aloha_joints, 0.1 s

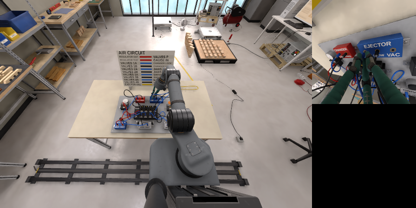R joints -22 20 84 48 8 72 121, 639 198 72, -18 41 -89, 37 -81 -45, 15. Torso joints 922. Base. Head 0 57. Camera 9 168 911, 54 0 -84, 0 -100 0
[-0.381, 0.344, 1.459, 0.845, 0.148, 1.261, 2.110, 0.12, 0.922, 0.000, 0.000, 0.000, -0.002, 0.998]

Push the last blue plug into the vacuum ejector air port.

[-0.380, 0.341, 1.463, 0.840, 0.146, 1.260, 2.114, 0.00, 0.922, 0.000, 0.000, 0.000, -0.002, 0.998]
